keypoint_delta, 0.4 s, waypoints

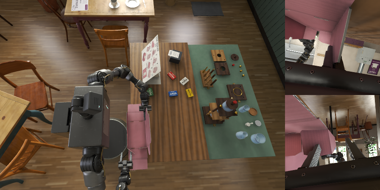R -76 1412 39, 0 47 88, -99 13 -6, 65. L 88 1398 338, 5 32 -95, 100 1 5, 3. Base. Camera 2249, 4 92 38, 100 -4 0

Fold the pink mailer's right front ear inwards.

R514498514503500500494501499 L500503500497502500506502500 B500500500
